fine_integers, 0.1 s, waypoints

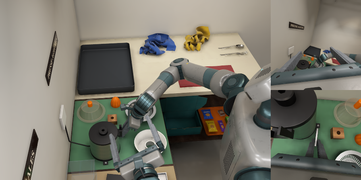R 564 -258 798, 44 5 -89, 11 -99 0, 13. L 475 26 1200, 36 -93 -7, -85 -36 39, 128. Camera 386 616 1948, 9 -72 -69, -99 -12 0
56376,-25824,79812,-30255,-1736,-7156,1290,47454,2648,119975,16374,-6938,11497,12800

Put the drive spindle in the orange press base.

56396,-25816,79499,-30277,-1745,-7115,0,47494,2605,119970,16368,-6936,11504,12800
